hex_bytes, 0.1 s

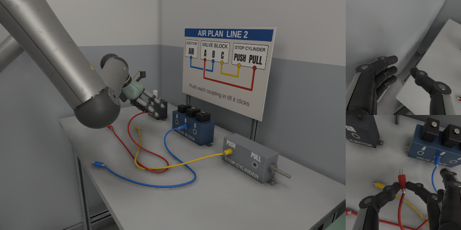R -106 313 926, 47 82 33, 75 -17 -64, 7, tips 0 -14 144, 23 78 145, 0 11 146, -23 78 145. L -508 218 1184, 25 77 59, 92 1 -39, 24, tips 0 22 145, 23 -20 147, 0 -20 147, -23 -20 147. Base. Camera 431, 1 34 94, 100 -2 0

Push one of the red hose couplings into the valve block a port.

7E686E8907707F08A5FFF800800800800800800800800800800800800800800800800800800CD6800800800800800800800800800800800800800800800
